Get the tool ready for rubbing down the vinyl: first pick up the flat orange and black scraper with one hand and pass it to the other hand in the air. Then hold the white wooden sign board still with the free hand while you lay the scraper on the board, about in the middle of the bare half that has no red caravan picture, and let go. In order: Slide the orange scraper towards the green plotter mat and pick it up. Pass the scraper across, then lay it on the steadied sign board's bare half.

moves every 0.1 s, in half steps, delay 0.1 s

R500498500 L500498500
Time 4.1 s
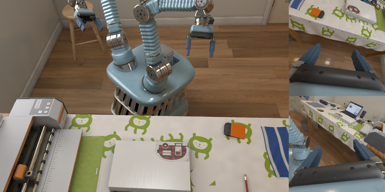C548 R424702549546533418429458443094e426702668 L551705487486570429401488507094e492688563

R500492500 L500492500
R500478500e500482500 L502478500e500482500
R502462500e500464500 L502464500e500464500
R502456500e500454502 L502458500e498452500
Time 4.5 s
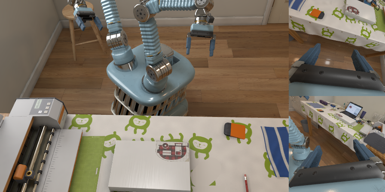C548 R423698549546533418429458443094e426699668 L551701487486570429401488507094e492685563

R500464500e500462502 L500464500e498462500
R500480500 Le500480500
hold
hold
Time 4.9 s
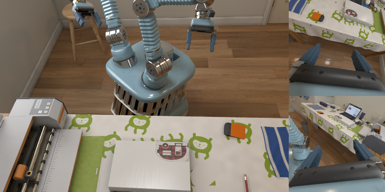C548 R423694549546533418429458443094e426694668 L551697487486570430401488507094e492680563

hold
hold
L513504480502500500500
L526514458504498501500
L540524432506498500500
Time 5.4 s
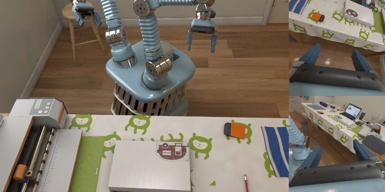C548 R423694549546533418429458443094e426694668 L553698485486570430401488507094e493680563

L548530420509496502460
L553534410511496501460
L553536408510496499460
L550538407508496500460
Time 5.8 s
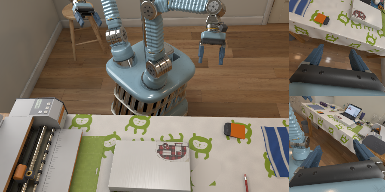C548 R424694549546533418429458443094e426694668 L563705466487575435401486504063e505676547

L548540405508496500460
L546542406508496500473
L544544406510496499500
L540544407510496499500
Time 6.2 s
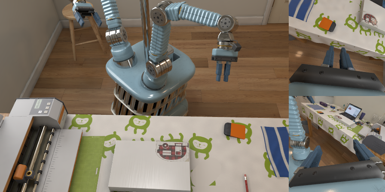C548 R424694549546533418429458443094e426694668 L573714448488579440401486501022e517677532

L540546405510496499500
L538548406508496500500
L534548407508496500500
L531548410508496500500
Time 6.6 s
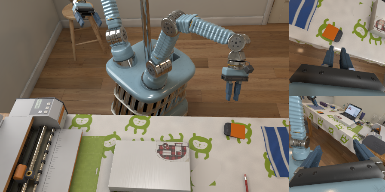C548 R424694549546533418429458443094e426694668 L580724429489584446401485497022e528682515

L526546415508496500500
L520536433506496500500
L513522455504498499500
L507508480
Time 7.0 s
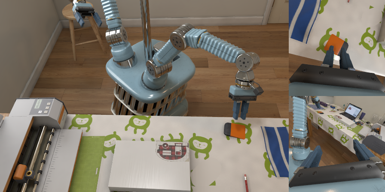C548 R424694549546533418429458443094e426694668 L584732416490586450401485495022e535689504

hold
hold
hold
hold
hold
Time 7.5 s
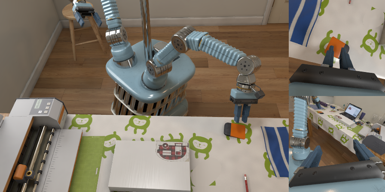C548 R424694549546533418429458443094e426694668 L585733414490586451401486494022e536691501

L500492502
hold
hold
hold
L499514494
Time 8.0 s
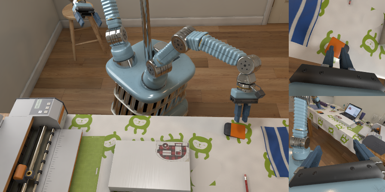C548 R424694549546533418429458443094e426694668 L585732414490586450401486494022e536691501

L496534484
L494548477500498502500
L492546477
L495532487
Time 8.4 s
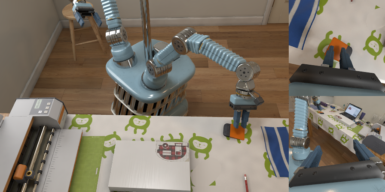C548 R424694549546533418429458443094e426694668 L584740411490586451401485494022e537692500

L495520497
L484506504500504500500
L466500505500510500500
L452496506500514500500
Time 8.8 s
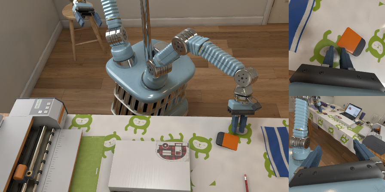C548 R424694549546533418429458443094e426694668 L582744409489586451401485495022e537692499

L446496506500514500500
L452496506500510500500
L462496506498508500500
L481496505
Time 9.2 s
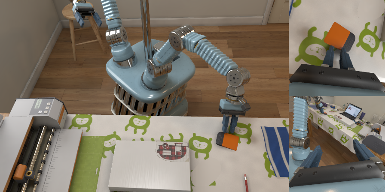C548 R424694549546533418429458443094e426694668 L571744410485586452401485504022e533688503

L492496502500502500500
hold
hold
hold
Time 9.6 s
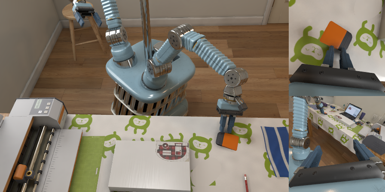C548 R424694549546533418429458443094e426694668 L570744410485586452401485505022e533688504

L502478493
L505464480
L509468454
L512486435
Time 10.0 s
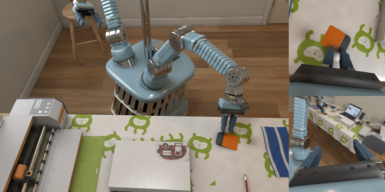C548 R424694549546533418429458443094e426694668 L571740408485586452401485505022e533689502

L511508439500498500500
L509520461
L504520484
L500514498498500500500
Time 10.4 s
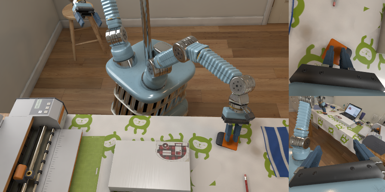C548 R424694549546533418429458443094e426694668 L573743397485587452401485504022e537697491

L487506507498504500500
L472504513500506500500
L459504519500508500500
L456504522500510502500
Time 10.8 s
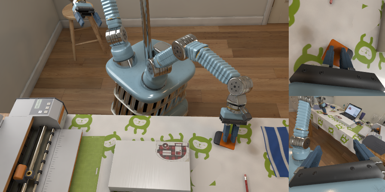C548 R424694549546533418429458443094e426694668 L569743399484586452401486507022e535694495

L462504520500510502500
L471504516
L482504509502504500500
hold
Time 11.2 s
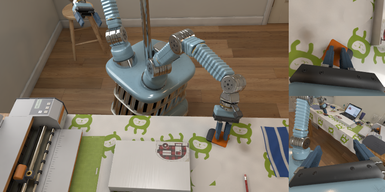C548 R424694549546533418429458443094e426694668 L563743402482586452402486511022e533691498

hold
hold
R507500486502502500500 L478504510500506502500
R513506470504502499500 L454504522500512502500
R520512449506504499500 L428504533502518501500
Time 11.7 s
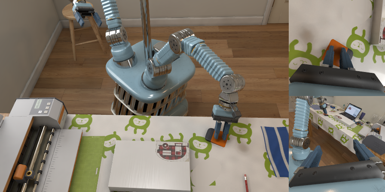C548 R424694548546533418429459443094e426694668 L562743402481586453402486513022e533690499

R525516438507504496500 L411504539502522501500
R531518428509506496500 L399502540502524501500
R532520424509506496500 L396502539500526502500
R534520421509506496500 L395504533500526502500
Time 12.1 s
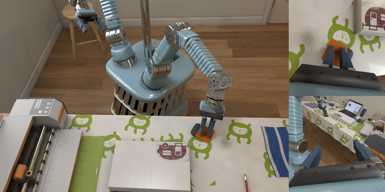C548 R429698536544537418426463443094e425689660 L546743409475586456404486526022e529685508

R534520423509506496500 L394504529502528500500
R534518423507506496500 L390504524502528500500
R532518422508506498500 L388504522502528501500
R532520422509506496500 L389502518502526501500
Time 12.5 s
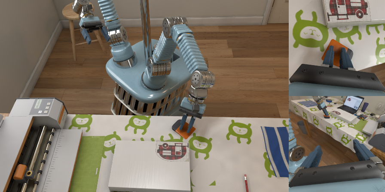C548 R435702520542541419423469444094e423683647 L526743414468586461411486543022e526682514

R532518422509506496500 L390502516502526501500
R534518423509506496500 L390502514500528502500
R534518423507506496500 L390502516500528502500
R534520423507506496500 L392502515500526502500
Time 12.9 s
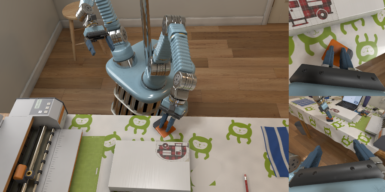C548 R443707503540546421420476445094e421679627 L502743417461586468421486560022e524681515

R534518423508506498500 L401504515500524502500
R534518423510508498500 L421504512500520500500
R534518423509508496500 L443500510502514500500
R535520425509506496500 L474482511500510500500
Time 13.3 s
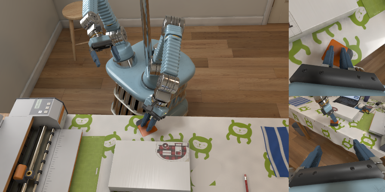C548 R449711489538550422418480447094e421678614 L486743419457586474430486570022e524682513

R535520425507506496500 L497460511499510502500
R535520427507506496500 L515444511494518501500
R537520427507506496500 L519444510490526501540
R537522427507506496500 L518452508487532499540
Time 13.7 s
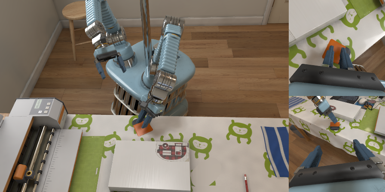C548 R456716473536554424415486449094e425679598 L484737421454586477436487576022e523682513

R540522430508506498500 L517456508486534502540
R540524430508506498500 L518458508486536502540
R540524430507506496500 L518458508485536500534
R540526432507506496500 L517458508485534500500
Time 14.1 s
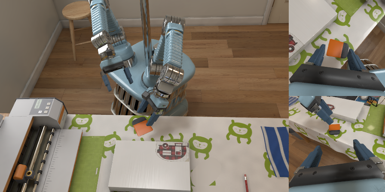C548 R463721458534558426413491452094e433684581 L487729422449584480455494589074e524682514

R540526432507506496500 L517458508485534500500
R545526433507506496500 L519460510488534501500
R540526432507506496500 L519460510487534499500
R540524438505504497500 L517462508487534499500
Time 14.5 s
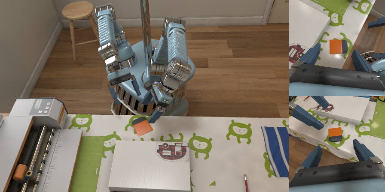C548 R473728442533562429411497455094e444696562 L492720423445582485480504598094e524682511

R534520446505504497500 L515464509488532501500
R525512461 L512472507492524500500
R518508473502502500500 L510478506494516500500
L503486503
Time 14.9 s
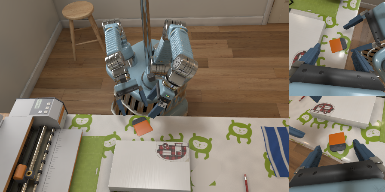C548 R479732432533564431410500457094e449707551 L494714424442581490500512599094e524684508

hold
hold
R500496502
hold
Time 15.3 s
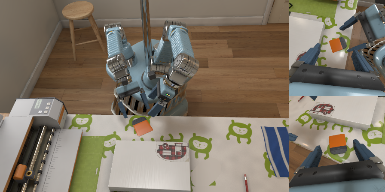C548 R480732431532565431409500458094e449708550 L495714424442581491502513599094e524684508

hold
R504514499500500500492
R506534492
R509548487
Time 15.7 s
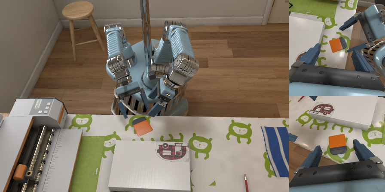C548 R480733430532564431409500458092e450709550 L495714424442581491502513599094e524684508

R507548488
R506536492
R503520495
R502508500
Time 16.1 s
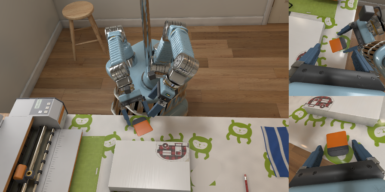C548 R481743428532565431409500458086e450712547 L495714424442581491502513599094e524684508

hold
hold
R500502502500500500471
hold
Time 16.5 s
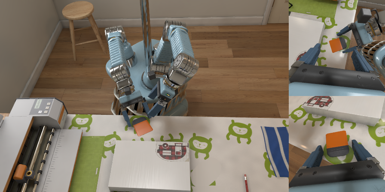C548 R482744427532564431409500458086e450712547 L495714424442581491502513599094e524684508

hold
hold
R499498502 L500496502498502500500
R495484505497498503500 L497496503496508501500
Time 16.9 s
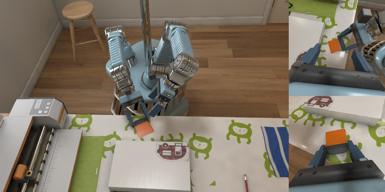C548 R482744427533564431409500458065e450712547 L495714424442581491502513599094e524684508

R492466508493494504500 L493496504494516500500
R488448511487488505500 L487496505490524501500
R487444514483482506500 L483496506488532501500
R487448514480480509500 L481496507486534502500
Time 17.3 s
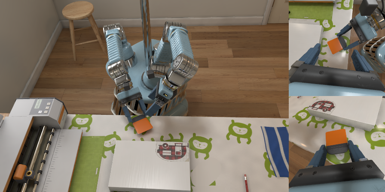C548 R480736429535560428413493451065e447708550 L492713425441580495517519597094e524684506

R485452512478478510500 L481496507485536500500
R484458510478478510500 L483496506485536500500
R484464508478478510500 L481496507485536500500
R486468510478478510500 L481496507486536502500
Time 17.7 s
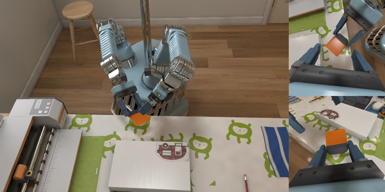C548 R477728430542552426422479441065e439704553 L489713425440580502540528587094e523686502

R485468508477480508500 L481494507486534502500
R487474507479480507500 L483496506486534502500
R489476507484482508500 L485498506485532500500
R492480508487486507500 L489496505490524501500
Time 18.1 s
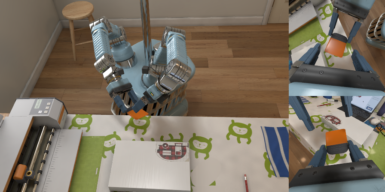C548 R474723431550544425432466435065e432703555 L485713426441580508559536572094e522687499

R493484506491492504500 L493496504494516500500
R497492505494496501500 L497496503
R499496502 L499496502498504500500
hold
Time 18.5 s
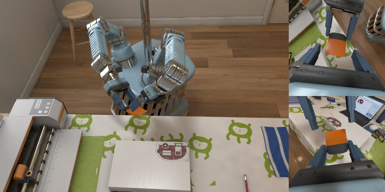C548 R473722432552542425436462434065e429703555 L484713426442581510564538566094e522688498

hold
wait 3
R501494506
hold
hold
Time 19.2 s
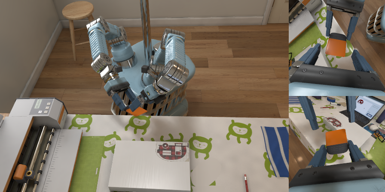C548 R473722432552542425435462434065e429703555 L484713426442580510564539566094e522688498

hold
L485514508
L472532511500500498500
L470534512
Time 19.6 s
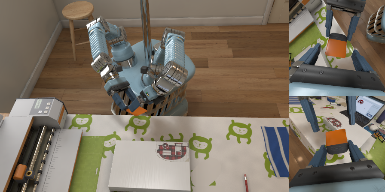C548 R473722432552542425436462434065e429703555 L482715427442580510564538566094e522688498

L479526507
L489512505
hold
hold
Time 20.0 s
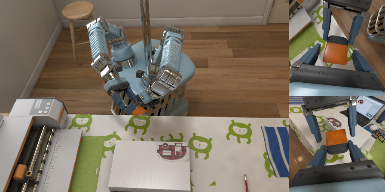C548 R473722432552542425436462434065e429703555 L479721428442581510565538566094e522686501

L500496502500500500468
hold
hold
hold
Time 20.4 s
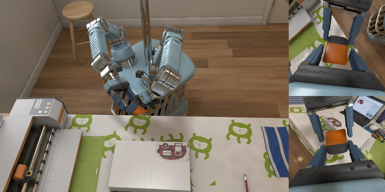C548 R473722432552542425436462434065e429703555 L479721428442581510565538566071e522686501

hold
hold
hold
L500496502498500500504
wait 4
R499496502500500500520
hold
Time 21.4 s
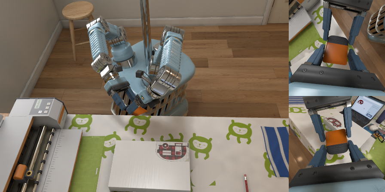C548 R473722432552542425436461434070e429703555 L479721428442581510565538566069e522686501

hold
hold
R498494507501502498510 L500498498502494500500
R493490512501506496500 L498498486504488501500
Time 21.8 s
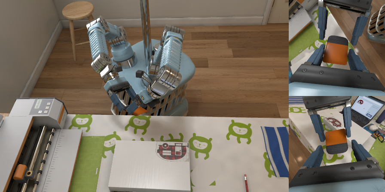C548 R473722432552542425436462434091e429703555 L479721428442581509564538566069e522686501

R487488514500510494500 L499502471507478504500
R484488510499514490500 L498504459510470506500
R483494498501518487460 L498506451512464505500
R486498485501522487460 L497506449512464505500
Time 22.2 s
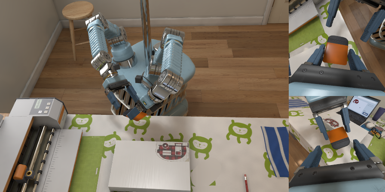C548 R470720434548539422429466439094e428700559 L478722421439579505552535578069e522688498

R490504476502522485460 L497506449512462507500
R492506469500522485460 L497506449512462507500
R489508466500522485460 L497506449512462505500
R491508465500524485460 L497504447512462505500
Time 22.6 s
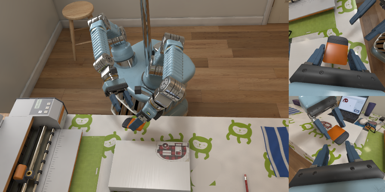C548 R468722428540536415417474450043e431700558 L478724410436577495528529591069e521691493

R491508465500522485464 L497504449512462505500
R491508463498522486500 L499506449512462505500
R490510461496522484500 L499506449512462507500
R490510459494522485500 L499506449510462508500
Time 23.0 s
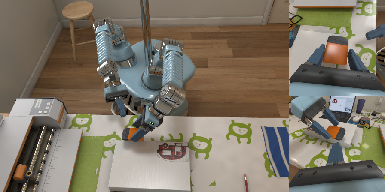C548 R466724420530533410408483464000e437703554 L477726399436575485502521598069e520694488

R487512456492522484500 L499506449512462505500
R488512452492520484500 L499506449512464505500
R487512450490518484500 L499506449512464505500
R489512449486518485500 L502506450512462505500
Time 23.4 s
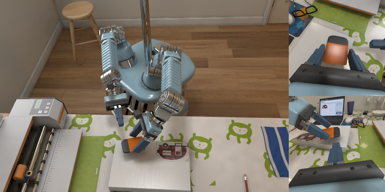C548 R464727411520526405403493478000e444711547 L477728389438574476477512597069e517698483

R489516449484516487500 L502506450512462505500
R490520453485514489500 L500506452510464506500
R495520466488510493500 L500504459510470506500
R501520481491506496500 L500502469507478504500
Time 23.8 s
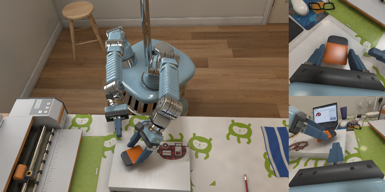C548 R462732400511515402401500489000e450729537 L477730377443574466451502587069e514704476

R502516491 L500500484504486501500
R500514498 L500496494
R499506504 L500494502500498500500
hold
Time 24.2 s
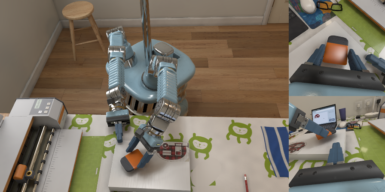C548 R462734398510512401401500490000e450733536 L477730375444575464445500584069e512706474

hold
hold
R499508504 L500512500498500500500
R499512504 L500526498
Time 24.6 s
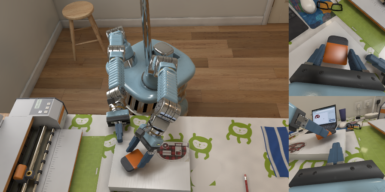C548 R462734398510511401401500490000e450733536 L477731375444575464445500584069e513706474

L500528498
L500518500
L499506502
hold
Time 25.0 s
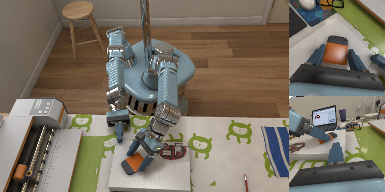C548 R462734398510511401401500490000e450733536 L477736374444574463445500584069e513705475

hold
L500500502500502500513
hold
hold
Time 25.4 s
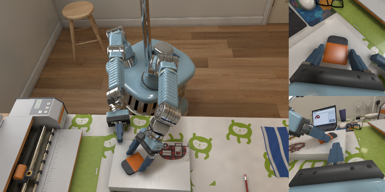C548 R462734398510510401401500490000e450733536 L477736374443574464446500584082e513705475

hold
L500496502500500500512
L508480508
R499510504 L516458521
